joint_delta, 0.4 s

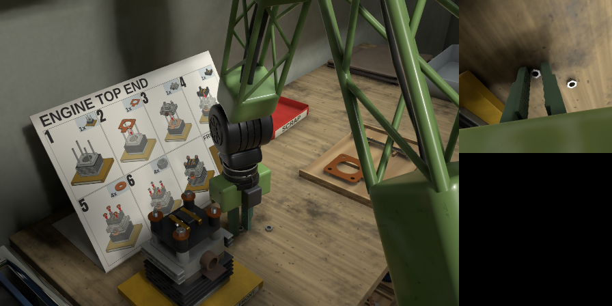R joints 3 31 128 0 22 -11, 664 -28 -2, 0 0 -100, 15 -99 0, 19. Torso joints 559. Base. Camera 65 285 614, 76 -37 -54, -44 -90 -1

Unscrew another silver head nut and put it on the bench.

R500491497500512505500 B500500500
